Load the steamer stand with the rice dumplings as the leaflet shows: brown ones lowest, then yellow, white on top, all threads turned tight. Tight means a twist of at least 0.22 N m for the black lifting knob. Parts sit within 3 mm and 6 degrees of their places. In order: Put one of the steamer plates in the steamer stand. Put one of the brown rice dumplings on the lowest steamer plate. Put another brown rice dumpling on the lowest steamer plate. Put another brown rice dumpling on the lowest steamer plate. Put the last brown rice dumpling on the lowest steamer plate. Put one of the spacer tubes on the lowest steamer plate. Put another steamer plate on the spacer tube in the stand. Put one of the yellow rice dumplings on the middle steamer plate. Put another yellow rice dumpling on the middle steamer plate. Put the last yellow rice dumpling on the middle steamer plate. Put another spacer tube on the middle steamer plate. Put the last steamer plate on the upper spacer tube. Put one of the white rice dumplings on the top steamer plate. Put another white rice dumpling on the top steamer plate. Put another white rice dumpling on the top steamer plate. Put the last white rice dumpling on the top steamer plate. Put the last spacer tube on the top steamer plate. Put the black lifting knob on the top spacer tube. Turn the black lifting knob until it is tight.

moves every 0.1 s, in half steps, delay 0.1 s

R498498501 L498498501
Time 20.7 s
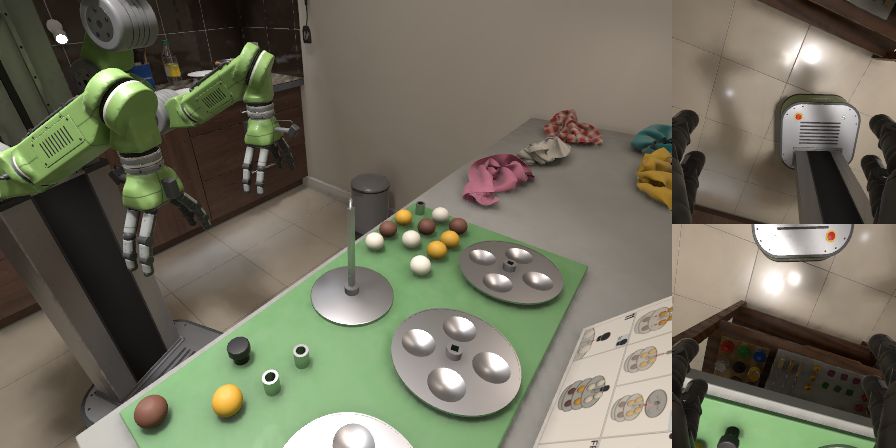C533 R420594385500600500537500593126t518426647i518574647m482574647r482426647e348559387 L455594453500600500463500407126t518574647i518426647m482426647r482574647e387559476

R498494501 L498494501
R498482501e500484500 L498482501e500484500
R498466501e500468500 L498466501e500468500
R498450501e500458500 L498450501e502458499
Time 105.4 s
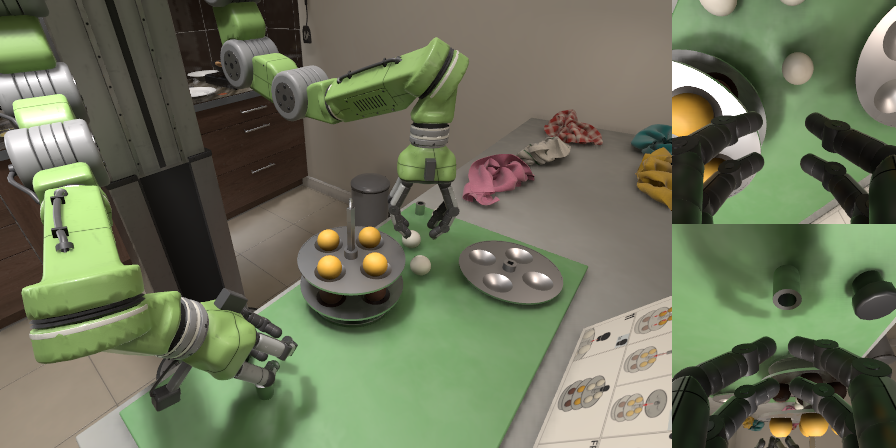C533 R475600332542579545427500569009t519487646i518512645m482512646r482487646e403545367 L537590385498599487600501496033t519524646i518475646m482476646r482523646e479543443

R504392514t500499500i500501500m500500501r500500501 L605524508475444493500
R511396526t500503499i500496499m500496499r500504499 L605524517476444490500
R522404541i500497499m500496499r500504499 L603524524478444490500
R534418560t500499501i500503501m500502501r500498501 L599526528482450488500
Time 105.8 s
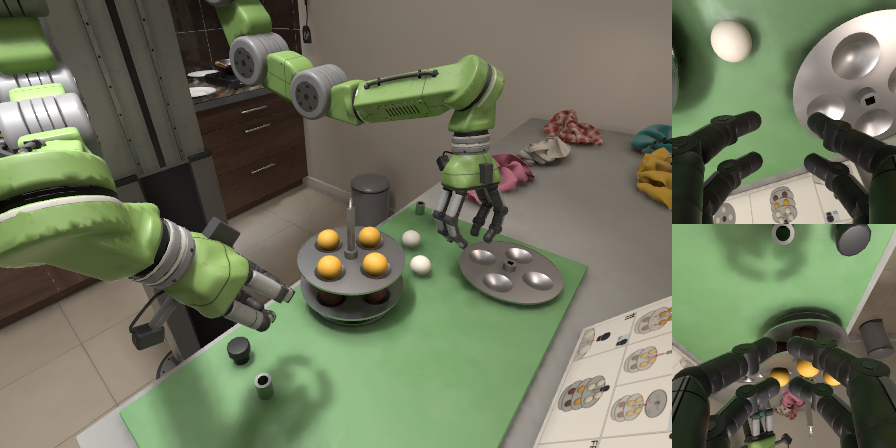C533 R477579335542579544427500569005t519488645i518509645m482510645r482490645e403537369 L559595386509596474594501535035t519525647i518474647m482475647r482525646e489543445

R544430573t500498502 L593526530485456489500
R546448578 L575524525489468489500
R530472550502498499500i500502501 L541514515493482494500
R509492520
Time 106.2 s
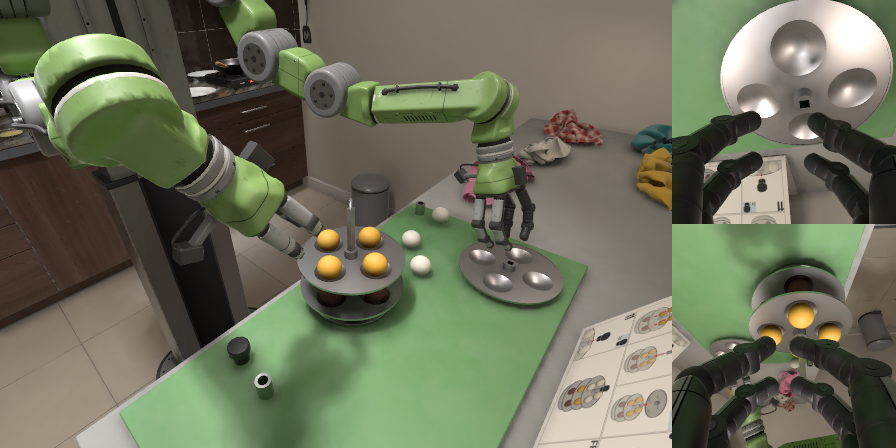C533 R486566350542579545427500568010t519487647i518513646m482512647r482487647e405532374 L577600391522593469581501559035t519525647i518474647m482475647r482525646e495543447

hold
hold
L496498500501500497500
L498498501
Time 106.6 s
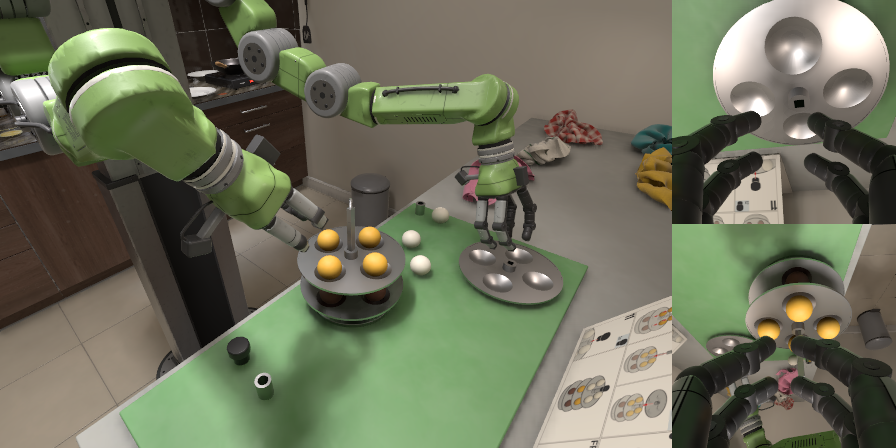C533 R486566350542579545427500568010t519487647i518513646m482513647r482487647e406532375 L578600391523592469580501560035t519525647i518474647m482475647r482525646e496543448

hold
L504504505500498500500
L516516508497494499500
L521520509497492497500
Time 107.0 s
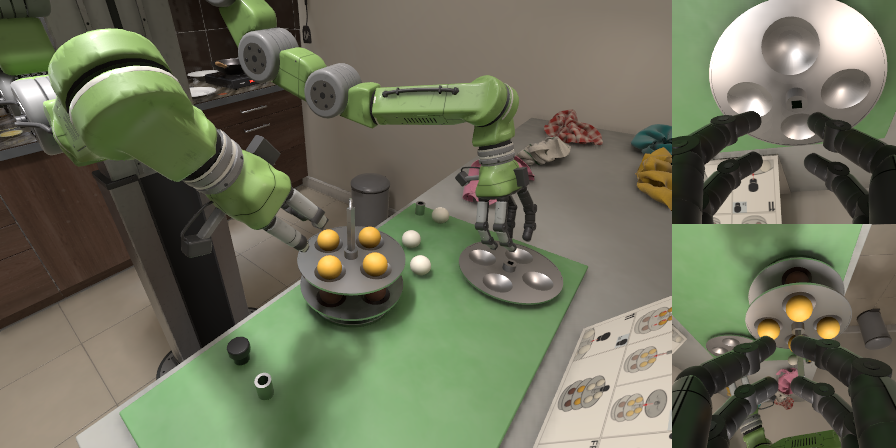C533 R486566350542579545427500568010t519487647i518513646m482513647r482487647e406532375 L579602391524592469579500561035t519525647i518474647m482475647r482525646e496543448

L514512507
hold
hold
L496496500
hold
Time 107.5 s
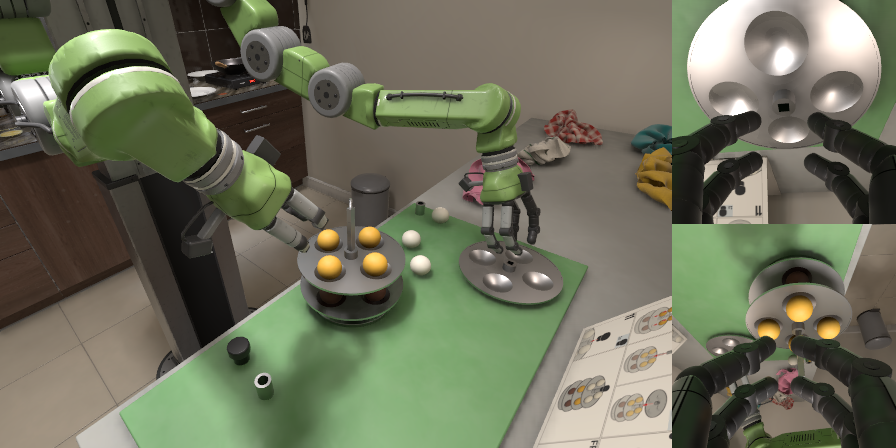C533 R486566350542579545427500568010t519487647i518513646m482513647r482487647e406532375 L582604392526591469577500563035t519525647i518474647m482475647r482525646e497543448

hold
L496498500
L495496498
hold
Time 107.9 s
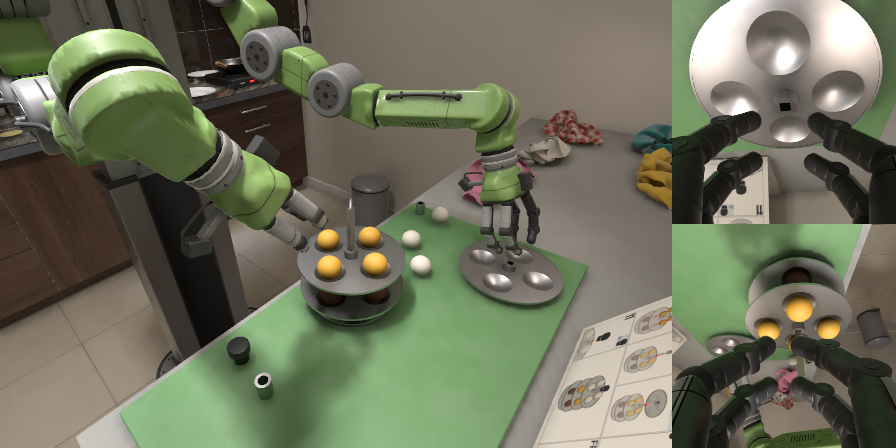C533 R486566350542579545427500568010t519487647i518513646m482513647r482487647e406532375 L582604392526591469577500563035t519525647i518474647m482475647r482525646e497543448

L496498502
hold
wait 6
R495504498t500495499i500505500m500506500r500494500
R491512493498500501500t500489499i500511500m500512500r500489500
